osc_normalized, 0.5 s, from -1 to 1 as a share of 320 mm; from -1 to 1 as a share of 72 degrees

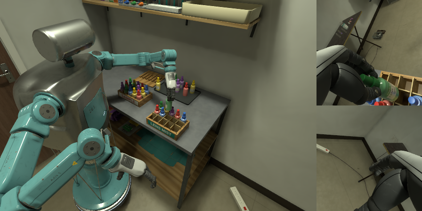R 439 -349 200, 0 0 -100, 100 0 0, 96, tips 15 -12 123, 21 106 124, 4 106 125. L 511 128 218, 0 0 -100, -35 94 0, 15, tips 15 -32 124, 24 -62 126, 6 -63 125. Base. Camera 548 -621 752, -10 78 -62, 99 14 1

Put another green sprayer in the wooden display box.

[0.000, 0.000, 0.000, 0.000, 0.000, 0.000, -1.00, 0.000, 0.000, 0.000, 0.000, 0.000, 0.000, 0.000, 0.000, 0.000, -0.003, 0.001, -0.089, -0.011, -0.003, -0.001, 0.99, 0.000, 0.000, 0.000, 0.000, 0.000, 0.000, 0.000, 0.000, 0.000, 0.000, 0.000, 0.000]
